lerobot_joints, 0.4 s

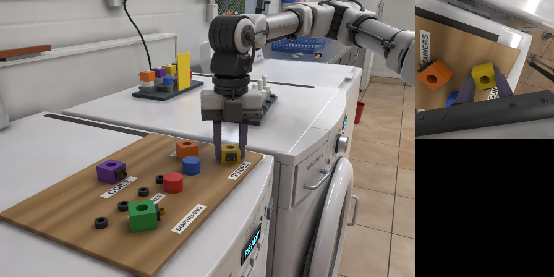R joints 50 102 -85 126 -77 87 135, 612 96 29, -1 0 -100, -86 -51 1, 35. Torso joints 690. Base. Camera 342 712 317, 43 -83 -36, -89 -46 0
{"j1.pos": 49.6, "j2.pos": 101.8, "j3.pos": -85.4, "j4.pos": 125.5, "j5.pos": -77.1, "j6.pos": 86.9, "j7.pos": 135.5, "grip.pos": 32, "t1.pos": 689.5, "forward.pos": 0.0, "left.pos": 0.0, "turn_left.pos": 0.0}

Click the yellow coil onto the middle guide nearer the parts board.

{"j1.pos": 51.0, "j2.pos": 104.0, "j3.pos": -79.0, "j4.pos": 123.5, "j5.pos": -71.7, "j6.pos": 91.4, "j7.pos": 123.8, "grip.pos": 21, "t1.pos": 689.6, "forward.pos": -0.1, "left.pos": 0.0, "turn_left.pos": 0.0}
